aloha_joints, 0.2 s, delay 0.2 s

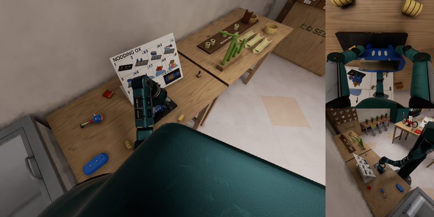R joints 58 28 94 -37 -106 -110, 279 -424 88, 12 -6 -99, 78 62 6, 86, tips 0 -50 153, 44 25 152, -45 26 152. Torso joints 667. Base. Head -64 58. Camera 60 -62 747, 23 -47 -85, -90 -44 0
[1.018, 0.480, 1.637, -0.647, -1.847, -1.916, 0.58, 0.000, -0.050, 0.153, 0.044, 0.025, 0.152, -0.045, 0.026, 0.152, 0.667, 0.000, 0.000, 0.000, -1.113, 1.013]

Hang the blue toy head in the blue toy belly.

[1.018, 0.486, 1.645, -0.649, -1.858, -1.925, 0.57, 0.000, -0.050, 0.152, 0.043, 0.025, 0.152, -0.043, 0.025, 0.152, 0.667, 0.000, 0.000, 0.000, -1.113, 1.013]
